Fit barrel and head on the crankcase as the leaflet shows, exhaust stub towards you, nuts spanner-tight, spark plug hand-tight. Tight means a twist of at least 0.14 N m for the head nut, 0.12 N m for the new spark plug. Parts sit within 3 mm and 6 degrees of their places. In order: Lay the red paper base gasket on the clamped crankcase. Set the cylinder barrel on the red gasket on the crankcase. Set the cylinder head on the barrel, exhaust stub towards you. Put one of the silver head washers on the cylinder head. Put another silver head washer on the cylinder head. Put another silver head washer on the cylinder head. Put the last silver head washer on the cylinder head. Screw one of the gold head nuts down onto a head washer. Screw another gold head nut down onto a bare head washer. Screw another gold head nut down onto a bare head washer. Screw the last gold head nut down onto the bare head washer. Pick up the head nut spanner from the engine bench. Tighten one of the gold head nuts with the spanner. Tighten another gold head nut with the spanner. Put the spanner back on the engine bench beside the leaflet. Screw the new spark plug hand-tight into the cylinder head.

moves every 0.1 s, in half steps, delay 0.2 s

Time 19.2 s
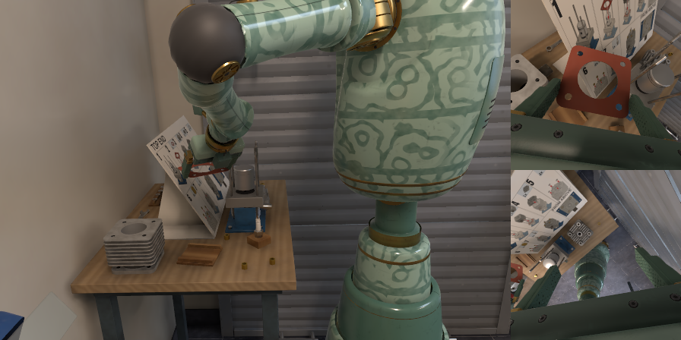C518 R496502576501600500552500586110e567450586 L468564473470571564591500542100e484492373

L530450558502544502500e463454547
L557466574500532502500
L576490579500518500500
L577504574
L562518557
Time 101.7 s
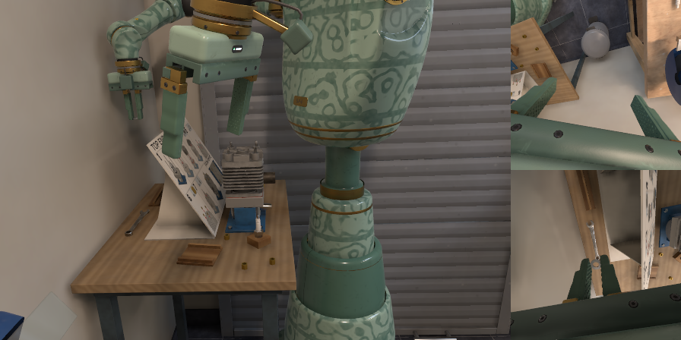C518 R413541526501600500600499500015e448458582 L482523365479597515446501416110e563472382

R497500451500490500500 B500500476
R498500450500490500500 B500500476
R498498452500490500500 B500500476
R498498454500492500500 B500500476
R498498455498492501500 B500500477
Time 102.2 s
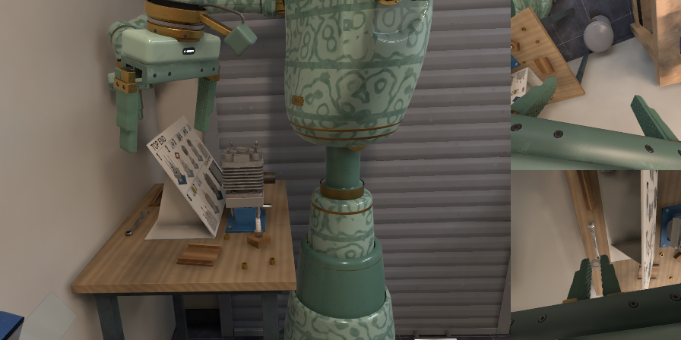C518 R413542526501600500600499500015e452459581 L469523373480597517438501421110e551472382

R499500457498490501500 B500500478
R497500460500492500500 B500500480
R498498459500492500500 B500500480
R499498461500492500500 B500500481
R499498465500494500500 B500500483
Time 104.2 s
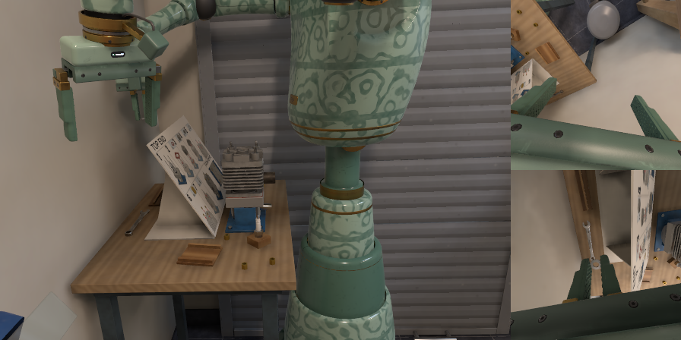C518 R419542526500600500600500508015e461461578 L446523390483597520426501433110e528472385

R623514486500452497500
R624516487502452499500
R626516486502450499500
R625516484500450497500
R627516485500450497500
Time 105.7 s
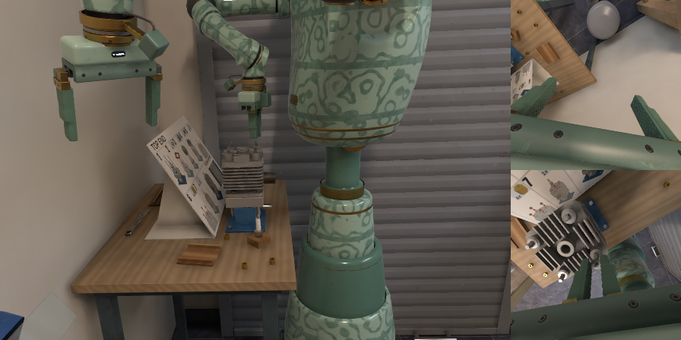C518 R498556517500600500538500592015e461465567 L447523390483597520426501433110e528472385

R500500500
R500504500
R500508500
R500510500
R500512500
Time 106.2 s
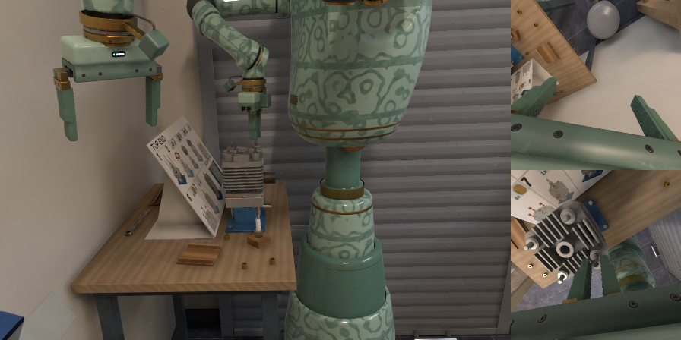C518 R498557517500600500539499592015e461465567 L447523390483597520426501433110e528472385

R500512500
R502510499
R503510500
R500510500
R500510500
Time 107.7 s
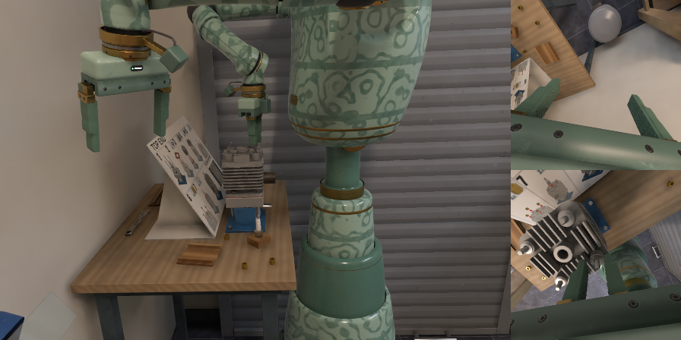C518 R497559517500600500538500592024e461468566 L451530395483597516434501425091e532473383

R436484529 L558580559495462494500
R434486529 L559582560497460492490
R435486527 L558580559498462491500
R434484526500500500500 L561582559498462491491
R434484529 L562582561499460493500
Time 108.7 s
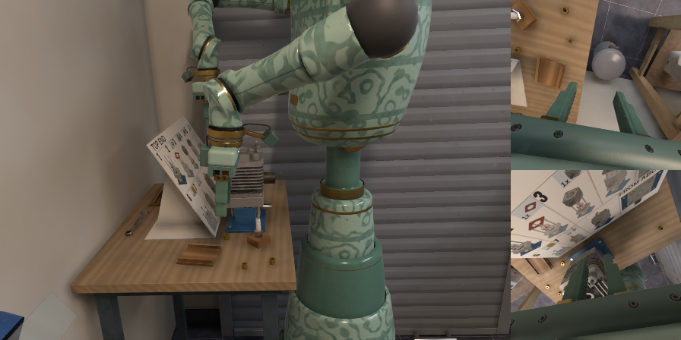C518 R465550530501600500539500592024e463454589 L483573426491600500498500400044e540489384

R435486527 L561580559502462493500
R437486526e507506525 L559580560502462493492
R436486529e507510525 L555578558502464493500
R436488532e505506516 L550574552502468493500e499548538
R437492533 L533564533502478496500e499536531
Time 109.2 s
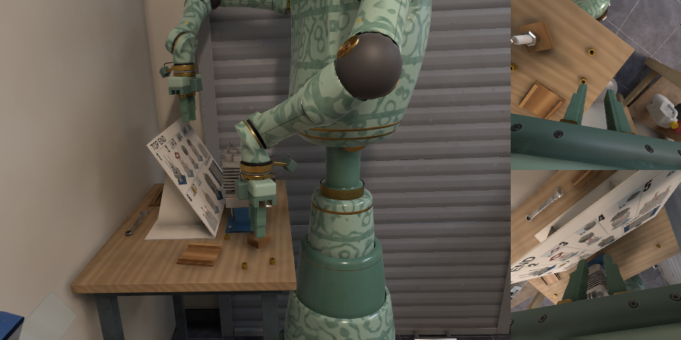C518 R447546537501600500538500592024e465452596 L499595442499600499534499406027e539504392

R439498535 L517552515502490499500
R449510542 L506530505
R460522549
R472530549
R483530541
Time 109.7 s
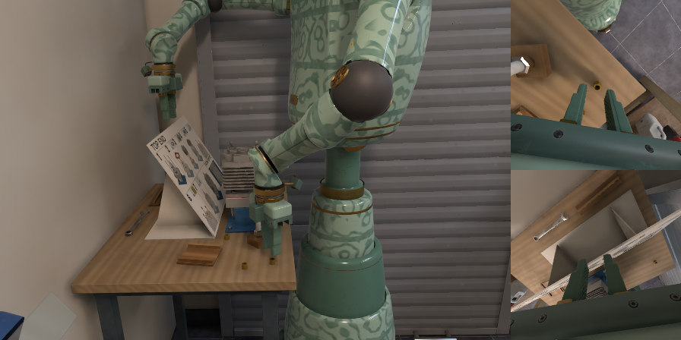C518 R431546547501600500538500592024e466455599 L505609448501600500546499411027e539513400

R493518523
R499506508
hold
hold
L500512497500506500500
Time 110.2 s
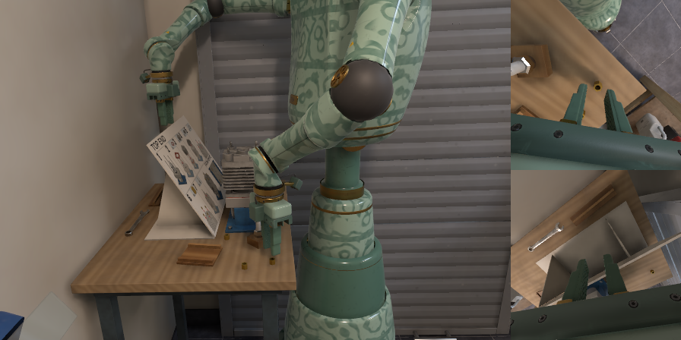C518 R428552555501600500538500592024e467458602 L505609448501600500546499411027e539513400

L501526494500510500500
L501528494500510500500
L500520497
L502516499
L502514499
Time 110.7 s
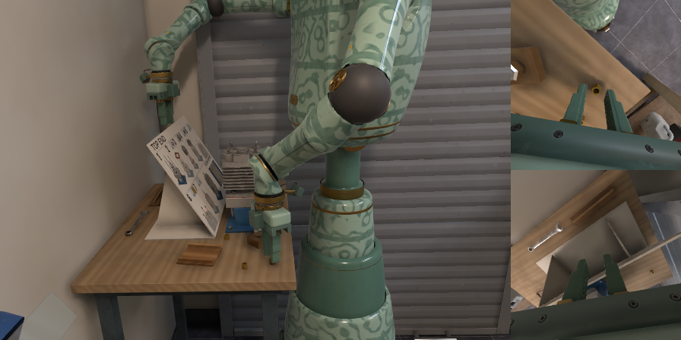C518 R428552555500600500539500592024e467458602 L505613447501600500540499409027e539514401

L500508500
hold
hold
L501500502500500500483
hold
hold
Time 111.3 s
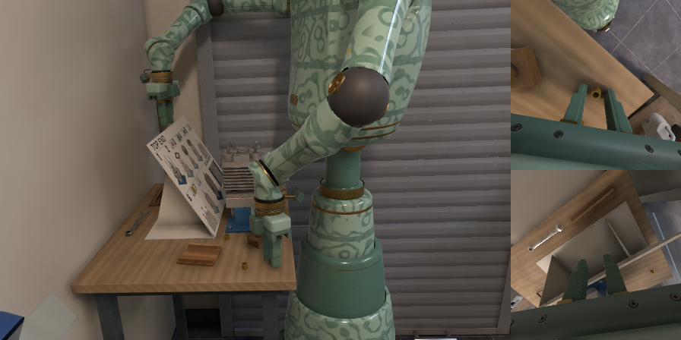C518 R428551555500600500539500592024e467458602 L505616447501600500540499409027e539516403

hold
hold
L500500500500500500497
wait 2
L500484500
L501468502
L499450511
L497438525
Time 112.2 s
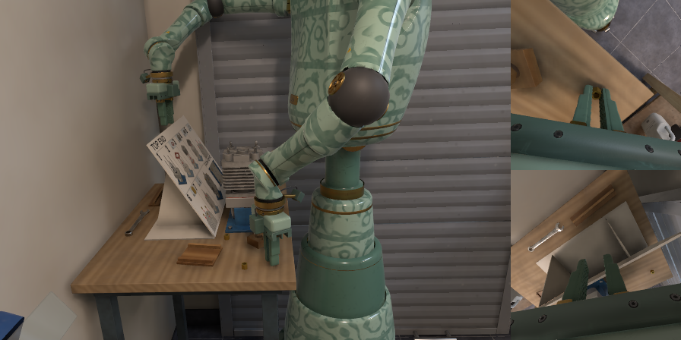C518 R428552555500600500539500592024e467458602 L505615447501600500540499408013e539515402

L492424549500498500500
L488414570e465490510
L488410583500498500500e450492521
L488406585500496500500
L488406585
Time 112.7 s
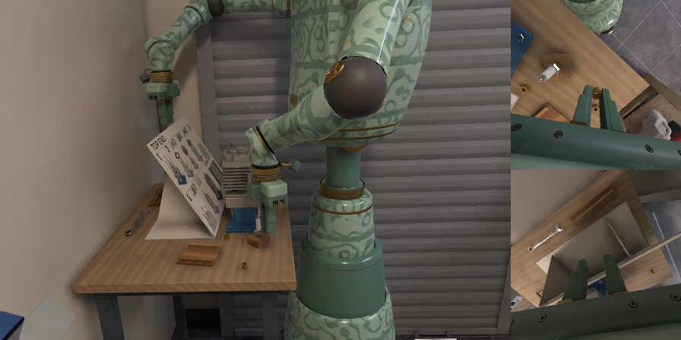C518 R428551555500600500539500592024e467458602 L504597457501600500541499409013e535511400

L487406588499498498500
L489406587499498498500
L488406585500496500500
L488410583
L490422576
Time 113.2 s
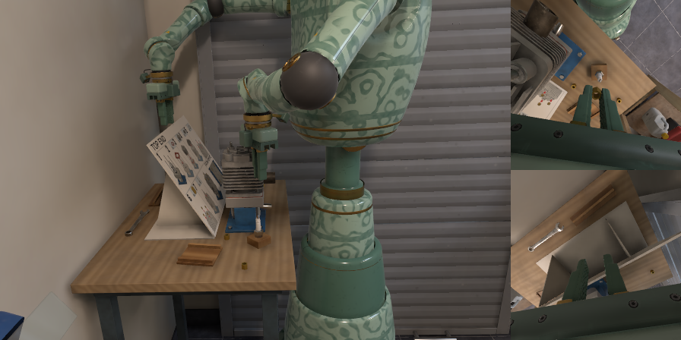C518 R428551555500600500539500592024e467458602 L500572480501600499544499410013e518509411

L493452559500498500500
L495484536
L498498517
L499500506502500499500
hold
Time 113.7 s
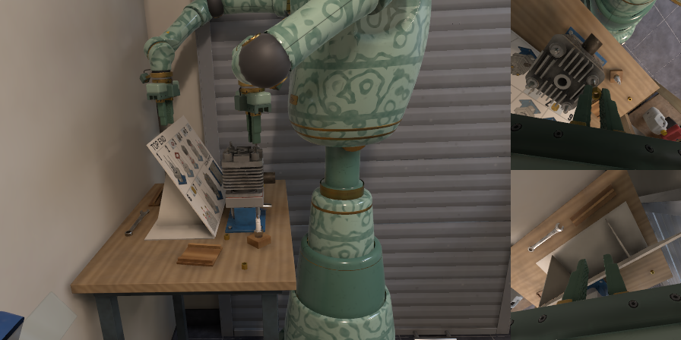C518 R428552555500600500539500592024e467458602 L497556497500600499546499411013e503501426

hold
hold
L502504499
L503510500
L501512502
L501510502
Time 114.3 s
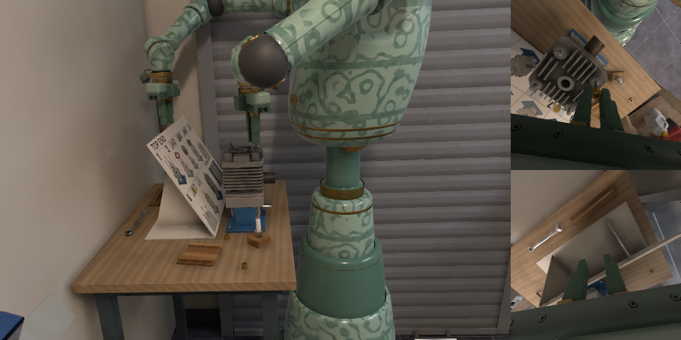C518 R428551555500600500539500592024e467458602 L497556498501600500546499411013e503502426

L500510500
L500512500
L500512500
L500512500
L500510500
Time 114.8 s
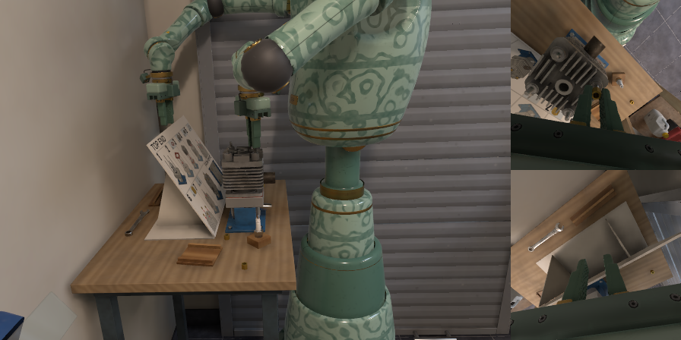C518 R428551555500600500539500592024e467458602 L497559498501600500546499411013e504504427

L500510500
L500500500
hold
hold
hold
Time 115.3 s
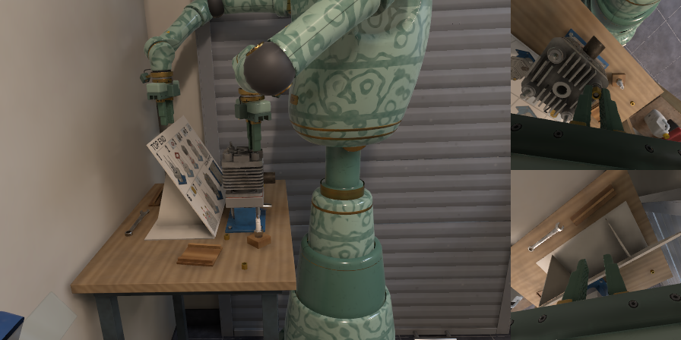C518 R428551555500600500539500592024e467458602 L497561498501600500546499411013e505505427

hold
L500500500500546500500
L500500500501594502500
L500500500501612502500e506508501
L500500500500614503500
L500500500498614501500
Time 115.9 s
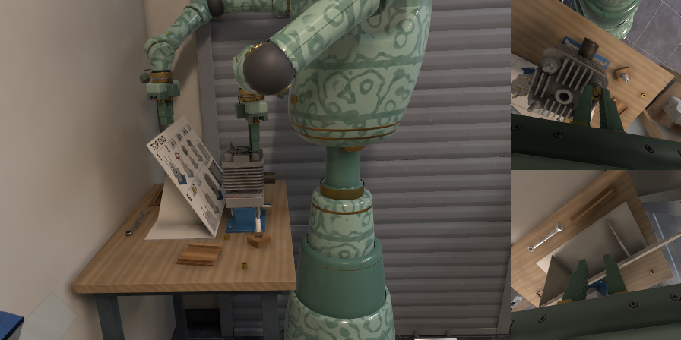C518 R428551555500600500539500592024e467458602 L497561498501600500514500401013e505505426

L500500500498612501500e504504502
L500500500500612500500
L500500500500612500500
L500500500498614501500e501506502
L500500500498614501500
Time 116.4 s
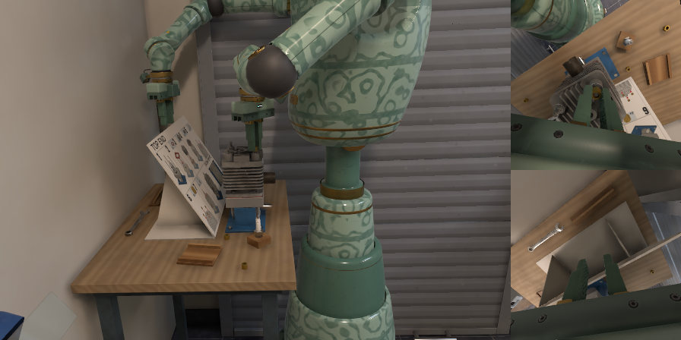C518 R428551555500600500539500592024e467458602 L497561498500600500421501439013e506506427

L500500500498614501500
L499500498498614501500e506506501
L499500498500614500500
L499500498501614502500
L499500498500614503500
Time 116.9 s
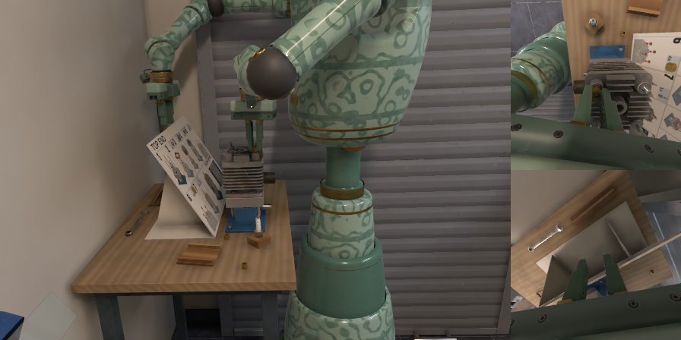C518 R428551555500600500539500592024e467458602 L498561498501600500408501539013e507507427

L499500498498614501500e503506500
L499500498498614501500
L499500498500612503500
L497500500501612502500e504504499
L497500500500612500500
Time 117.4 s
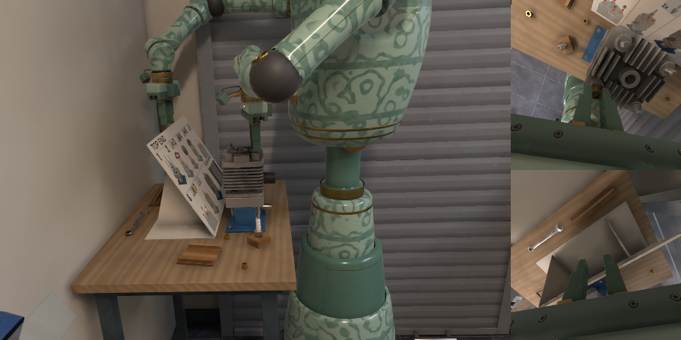C518 R428551555500600500539500592024e467458602 L498561498501600500489500599013e507508427

L497500500498614501500e504506502
L497500500500614503500
L497500500501614502500
L497500500500614500500e503504500
L497500500498614501500
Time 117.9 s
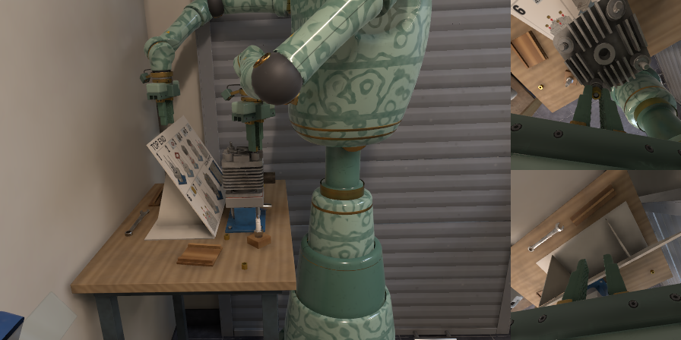C518 R428551555500600500539500592024e467458602 L498561498501600500581500558013e508509427

L498500501500606503500
L498500501501566502500
L498500501500524500508
hold
hold
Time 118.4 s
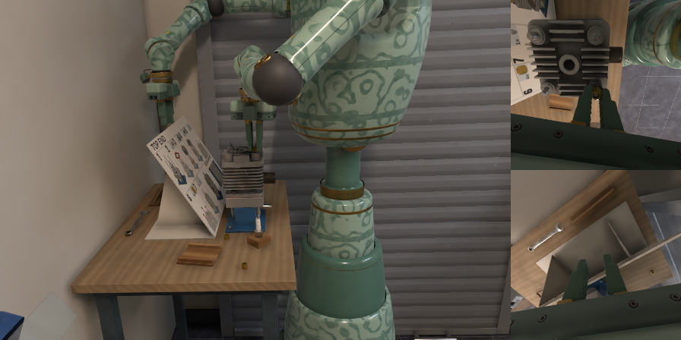C518 R428551555500600500539500592024e467458602 L497562498500600500596500471013e509510427

hold
L503498500500490500500
L503498500500450500500e504504499
L502500499500408500500
L502500499500388500500
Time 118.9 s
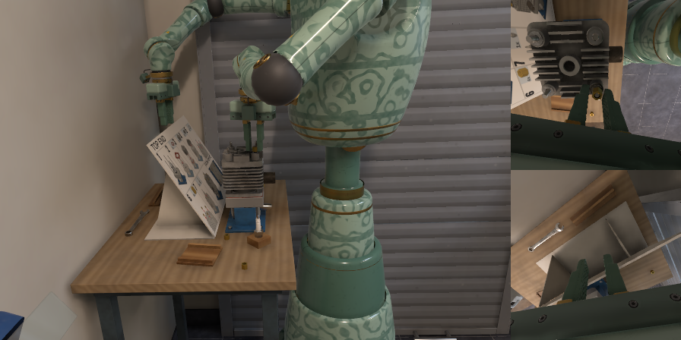C518 R428551555500600500539500592024e467458602 L497562498500600500596500472021e508510427

L500500500501386502500e499498498
L501498502501384502500
L503498500502384499500
L503500500502382499500e497498500
L500500500500382500500
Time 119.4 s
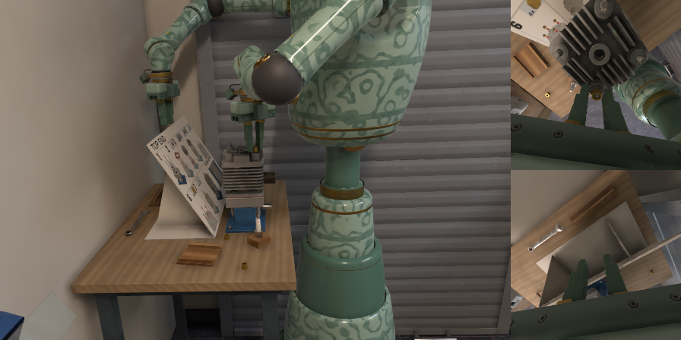C518 R428552555500600500539500592024e467458602 L497562498500600500577500563021e508509427

L500498500500384500500e498498501
L501498502500384500500
L501500502500384500500
L500500500502384499500e497498500
L500500500502382499500
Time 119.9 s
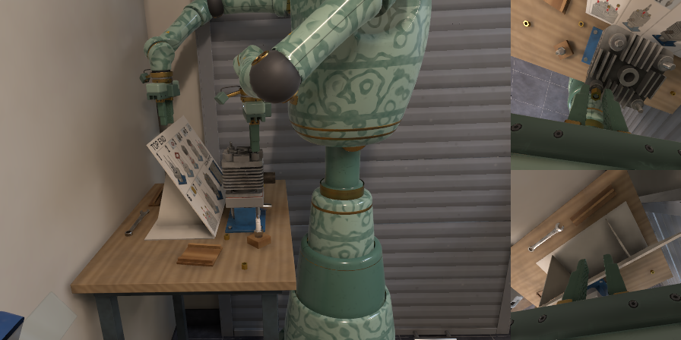C518 R428551555500600500539500592024e467458602 L497561498500600500478500598021e507508427

L500500500500384500500e500498500
L500498500500384500500
L502498499500384500500
L502500499500382500500e497498500
L500500500502382499500
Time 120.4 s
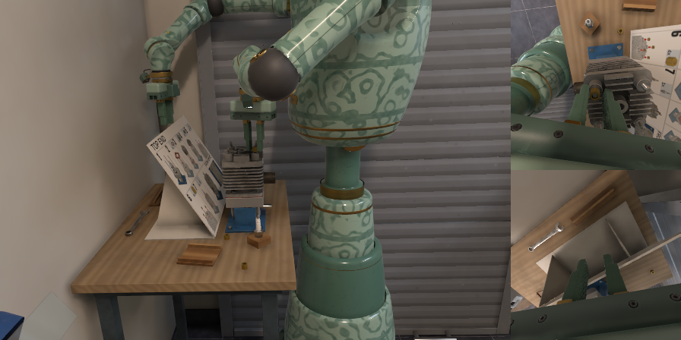C518 R428551555500600500539500592024e467458602 L497561498500600500404500527021e507507427

L501500502502382499500
L500498500500384500500e498498501
L500498500500382500500
L502500499502382499500
L502500499502384499500e499498498
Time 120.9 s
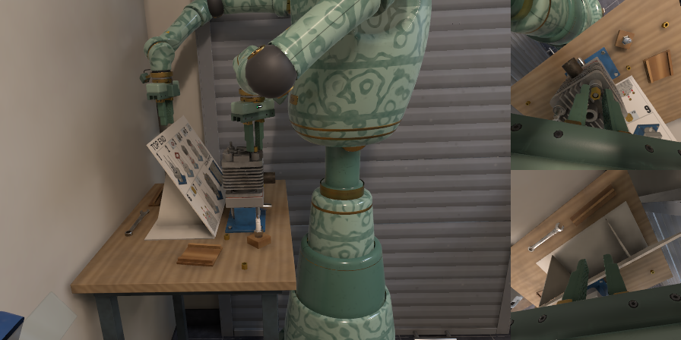C518 R428551555500600500539500592024e467458602 L497562498500600500432500427021e506506427

L502500499500390500500
L501500502500432500500
L501498502500476500500
hold
hold
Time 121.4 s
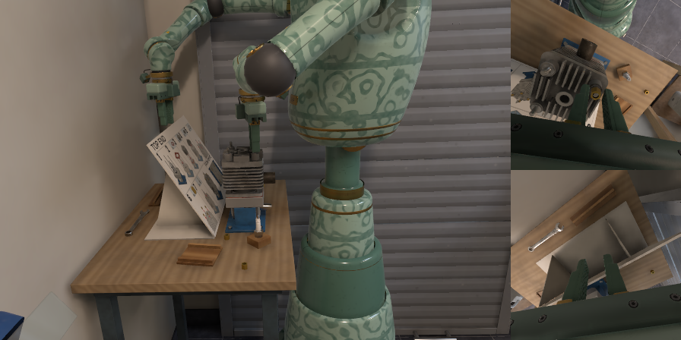C518 R428551555500600500539500592024e467458602 L497562498500600500520500402021e505505427

L500500500500500500489
hold
hold
hold
L500500500500508500500
